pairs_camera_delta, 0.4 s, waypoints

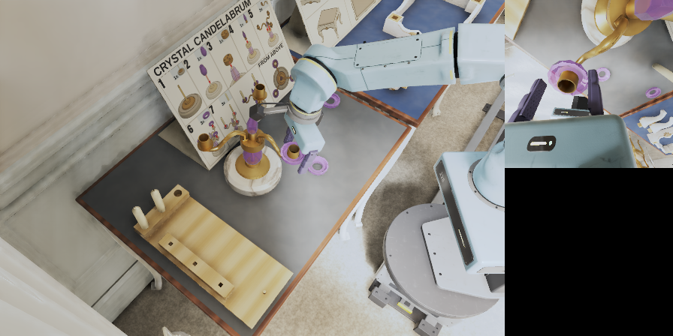R 81 -58 862, -20 58 79, -33 -80 50, 69. Camera 878, -1 -55 -84

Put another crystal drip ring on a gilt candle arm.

position x=-1 y=-2 z=+0 rotation rx=+0.0 ry=+0.1 rz=-0.1
